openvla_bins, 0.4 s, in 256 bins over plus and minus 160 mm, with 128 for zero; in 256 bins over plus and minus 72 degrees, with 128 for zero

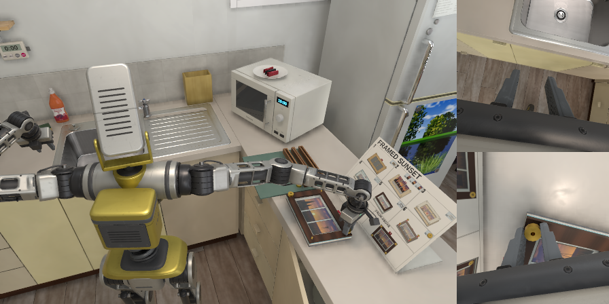R 463 299 1181, 1 80 60, -77 39 -50, 23. L -735 -16 1231, -13 41 90, 96 -18 22, 40. Base. Camera 1007, -1 -80 -60

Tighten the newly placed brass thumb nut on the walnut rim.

128 128 128 129 190 175 41 128 128 128 128 128 128 92 128 128 128
